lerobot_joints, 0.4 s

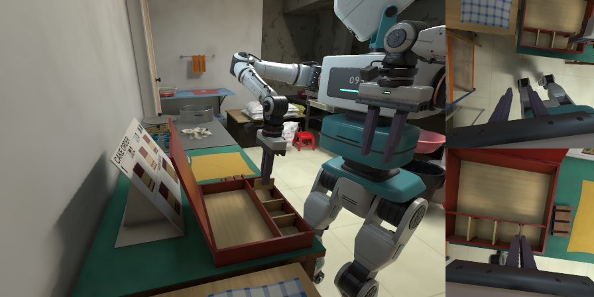R joints 103 28 -115 114 88 -69 100, 404 -100 861, 9 -2 -100, -26 -97 0, 5. L joints 103 47 -74 137 -65 100 -87, 270 160 1028, 0 0 -100, 0 -100 0, 40. Torso joints 345. Base. Camera 844 429 1260, -43 -82 -38, -88 48 -2
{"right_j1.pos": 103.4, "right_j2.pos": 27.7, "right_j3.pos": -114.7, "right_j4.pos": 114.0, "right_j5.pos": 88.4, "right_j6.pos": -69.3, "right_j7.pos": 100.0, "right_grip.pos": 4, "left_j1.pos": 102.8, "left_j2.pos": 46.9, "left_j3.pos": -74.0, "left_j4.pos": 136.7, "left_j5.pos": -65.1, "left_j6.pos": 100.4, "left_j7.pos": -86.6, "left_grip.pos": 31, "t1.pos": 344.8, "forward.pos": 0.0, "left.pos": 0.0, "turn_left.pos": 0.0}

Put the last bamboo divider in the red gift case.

{"right_j1.pos": 99.6, "right_j2.pos": 27.1, "right_j3.pos": -115.9, "right_j4.pos": 108.6, "right_j5.pos": 90.6, "right_j6.pos": -67.4, "right_j7.pos": 94.7, "right_grip.pos": 0, "left_j1.pos": 102.7, "left_j2.pos": 47.0, "left_j3.pos": -74.1, "left_j4.pos": 136.8, "left_j5.pos": -65.3, "left_j6.pos": 100.3, "left_j7.pos": -86.6, "left_grip.pos": 31, "t1.pos": 345.8, "forward.pos": 0.0, "left.pos": 0.0, "turn_left.pos": 0.0}
